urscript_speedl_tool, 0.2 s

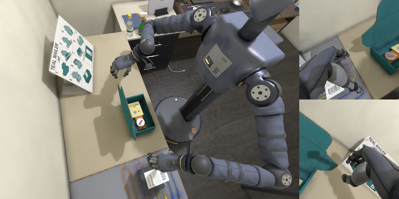R -77 699 474, -20 98 -8, -92 -22 -34, 33, tips 15 23 124, 21 70 126, 4 72 125, -12 71 122, -28 74 109. L 143 756 76, -9 93 34, 98 1 21, 93, tips 15 7 124, 21 -101 125, 4 -101 125, -12 -101 122, -27 -101 104. Base. Camera 1747, 11 90 43, 99 -12 0

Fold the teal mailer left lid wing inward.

speedl(in_tool([0.049, 0.019, -0.043, 0.00, 0.00, 0.00]), a=5) # right
rq_move(171) # right
set_thumb([0.000, -0.009, 0.004]) # right
set_index([0.000, 0.008, 0.005]) # right
set_middle([0.000, -0.011, 0.004]) # right
set_ring([0.000, 0.000, 0.000]) # right
set_little([0.000, 0.000, 0.000]) # right
speedl(in_tool([0.086, -0.075, -0.020, 0.07, 0.39, -0.15]), a=5) # left
rq_move(8) # left
set_thumb([0.000, 0.000, 0.000]) # left
set_index([0.000, 0.000, 0.000]) # left
set_middle([0.000, 0.000, 0.000]) # left
set_ring([0.000, 0.000, 0.000]) # left
set_little([0.000, 0.000, 0.000]) # left
set_base([0.000, 0.000, 0.00])
